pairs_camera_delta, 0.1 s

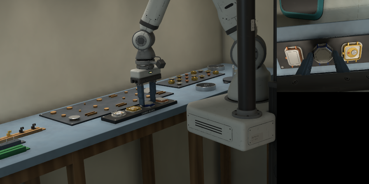R 33 30 1680, 6 97 23, -72 20 -66, 46. Camera 454, -6 -97 -23

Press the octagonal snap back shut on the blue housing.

position x=-1 y=-4 z=+0
